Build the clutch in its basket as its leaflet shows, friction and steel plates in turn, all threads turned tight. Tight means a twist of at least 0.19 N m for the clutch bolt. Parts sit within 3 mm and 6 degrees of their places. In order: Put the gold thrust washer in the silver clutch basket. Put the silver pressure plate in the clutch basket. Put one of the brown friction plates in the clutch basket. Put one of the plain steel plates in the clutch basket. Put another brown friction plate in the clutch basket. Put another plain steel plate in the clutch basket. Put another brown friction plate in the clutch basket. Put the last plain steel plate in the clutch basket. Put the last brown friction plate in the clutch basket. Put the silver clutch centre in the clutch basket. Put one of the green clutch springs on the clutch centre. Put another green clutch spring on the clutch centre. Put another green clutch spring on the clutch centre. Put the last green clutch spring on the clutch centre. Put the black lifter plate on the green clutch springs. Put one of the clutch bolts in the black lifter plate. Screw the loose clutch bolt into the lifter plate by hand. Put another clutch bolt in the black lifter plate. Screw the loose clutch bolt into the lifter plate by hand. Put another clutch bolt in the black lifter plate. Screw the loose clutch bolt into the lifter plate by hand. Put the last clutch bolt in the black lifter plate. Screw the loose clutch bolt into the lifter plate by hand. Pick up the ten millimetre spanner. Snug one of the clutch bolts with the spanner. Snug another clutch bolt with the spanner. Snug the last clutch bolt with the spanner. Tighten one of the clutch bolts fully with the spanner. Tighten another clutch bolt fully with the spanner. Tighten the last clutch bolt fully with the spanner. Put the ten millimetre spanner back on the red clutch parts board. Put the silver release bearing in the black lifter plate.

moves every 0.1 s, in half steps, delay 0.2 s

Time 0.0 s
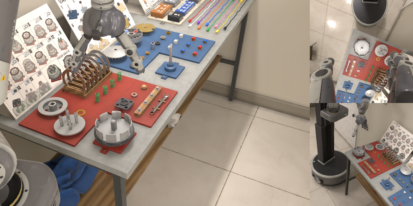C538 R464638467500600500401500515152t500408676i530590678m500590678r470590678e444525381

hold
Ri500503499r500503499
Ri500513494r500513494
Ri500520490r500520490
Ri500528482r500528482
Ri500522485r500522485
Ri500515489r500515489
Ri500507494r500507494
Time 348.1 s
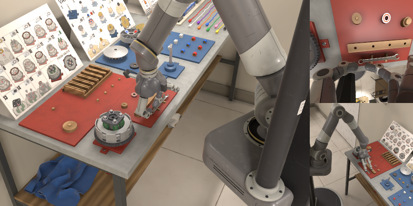C538 R495708502507599513553486583016t500479658i530625657m500519660r470624657e531561448

R500516503t500505500m500495500
R500508500m500495500
Rt500505500
Rt500499500m500496501
Rt500502498i500499501m500494498r500499501
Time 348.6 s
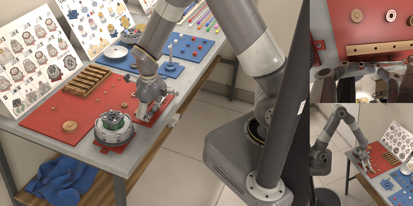C538 R495713502506599513553486583009t500482658i530625657m500515659r470624657e527564449

Rt500510493i500494505m500482490r500494505
Rt500518488i500493506m500473481r500493506
Rt500520486i500492506m500470478r500492506
Rt500521486i500492506m500469478r500492506
R500502500i500492506r500492506
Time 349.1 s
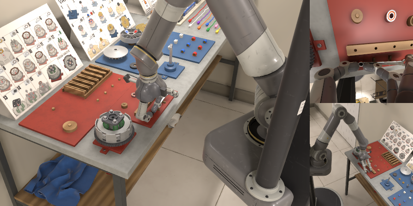C538 R495713502506599513553486583009t500482658i530619661m500514659r470619662e527564449

R502490501t500521486i500492505r500492505
R502474501i500492505r500492505
R500444500i500492505m500468477r500492505
R500420500500498500500i500492505m500468476r500492505
R500408497500494500500i500492505r500492505
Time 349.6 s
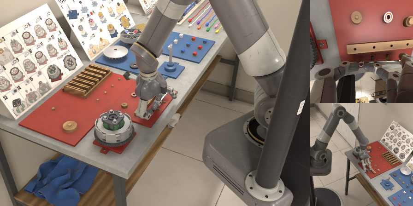C538 R496708502506599513553486584008t500483658i530608669m500515660r470607670e529562448

R498406496500490497500i500491504r500493504
R493416495498478496500
R491434491496464495500i500494502r500498501
R488452486495450494500
R484466481494436491500
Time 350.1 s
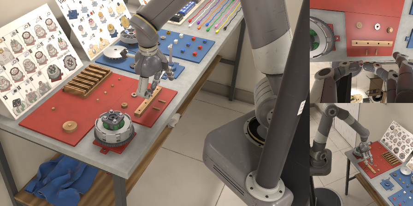C538 R495684501505599513541486590008t500483658i530596675m500514660r470598676e547553442

R482482477493422490500
R479494475491412491500
R477498474491406491500
R478500472491404491500
R478502472493404493500
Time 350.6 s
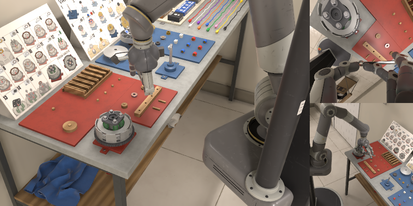C538 R490678495505599510470491595008t500483658i530594676m500514660r470597676e552551442

R477502474493404493500
R479500475493404493500
R480500473493404495500
R478500472493404495500
R478500472493404495500
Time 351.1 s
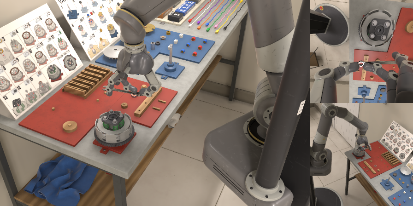C538 R484678487504600508405501532008t500483658i530594676m500514660r470597676e551552443

R477502474495404497500
R478502472495404497500
R480500473495406497500
R479500475494406498500
R477500474494404498500e493502500
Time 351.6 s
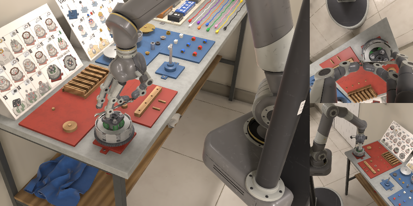C538 R477679479502600505419505442008t500483658i530594676m500514660r470597676e550552444

R478500472496404499500
R478500472497404500500
R479502475497406500500
R480502473496406499500
R478500472497404500500
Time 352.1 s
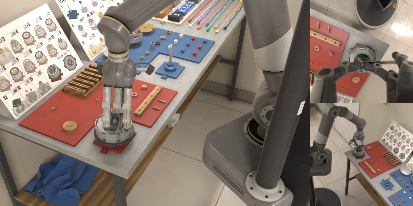C538 R471679472500600502499502400008t500483658i530594676m500514660r470597676e548553445

R477500474498404503500
R480502473496410502500
R486512482497436500500
R491522489499464502500
R495526494499476502500e489508522
